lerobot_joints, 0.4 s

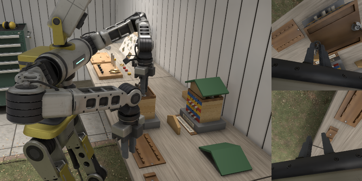R joints 111 63 -116 116 -84 80 75, 390 -270 132, 0 0 -100, 41 91 0, 26. L joints 117 35 -108 117 -71 79 64, 365 108 191, 0 0 -100, 22 98 0, 14. Torso joints 437. Base. Camera 559 -944 666, -20 89 -41, 97 22 1
{"right_j1.pos": 111.4, "right_j2.pos": 62.5, "right_j3.pos": -115.6, "right_j4.pos": 116.3, "right_j5.pos": -84.2, "right_j6.pos": 80.0, "right_j7.pos": 75.3, "right_grip.pos": 24, "left_j1.pos": 116.8, "left_j2.pos": 35.4, "left_j3.pos": -108.2, "left_j4.pos": 116.9, "left_j5.pos": -71.3, "left_j6.pos": 78.9, "left_j7.pos": 63.8, "left_grip.pos": 13, "t1.pos": 436.8, "forward.pos": 0.0, "left.pos": 0.0, "turn_left.pos": 0.0}

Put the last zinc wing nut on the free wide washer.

{"right_j1.pos": 111.5, "right_j2.pos": 62.4, "right_j3.pos": -115.5, "right_j4.pos": 116.2, "right_j5.pos": -84.1, "right_j6.pos": 80.1, "right_j7.pos": 75.2, "right_grip.pos": 24, "left_j1.pos": 114.2, "left_j2.pos": 35.8, "left_j3.pos": -107.4, "left_j4.pos": 117.4, "left_j5.pos": -73.7, "left_j6.pos": 79.0, "left_j7.pos": 46.7, "left_grip.pos": 8, "t1.pos": 436.1, "forward.pos": 0.0, "left.pos": 0.0, "turn_left.pos": 0.0}
